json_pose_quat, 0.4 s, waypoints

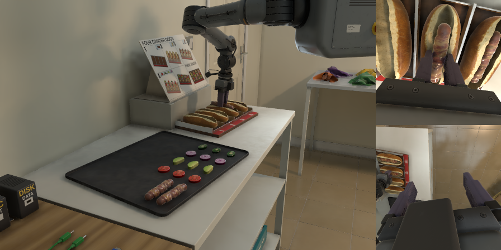R 391 -158 523, 0 0 -100, -50 -87 0, 94. L 487 253 76, 6 5 -100, 62 -78 0, 26. Base. Camera -1075 874 529, 91 -26 -32, -28 -96 0
{"right": {"position": [0.391, -0.158, 0.523], "rotation": [0.000, 0.966, -0.259, 0.000], "gripper": 0.094}, "left": {"position": [0.487, 0.253, 0.076], "rotation": [0.015, -0.944, -0.328, -0.039], "gripper": 0.026}, "base": [0.000, 0.000, 0.000]}

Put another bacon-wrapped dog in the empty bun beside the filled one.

{"left": {"position": [0.487, 0.254, 0.074], "gripper": 0.037}}
